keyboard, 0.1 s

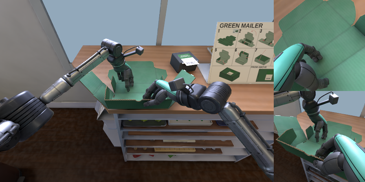R 34 359 289, -61 79 -2, -16 -10 98, 0, tips 16 38 124, 21 51 124, 4 50 125, -12 49 121, -28 49 109. L -37 444 456, 15 90 -41, -12 -40 -91, 52, tips 15 -13 125, 23 -80 126, 6 -81 125, -10 -40 66, -21 -39 60. Base. Head 0 42. Camera 475, 0 72 69, 100 0 0

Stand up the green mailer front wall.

R> r8 w9 k4 L> r1 k1 e1 z8
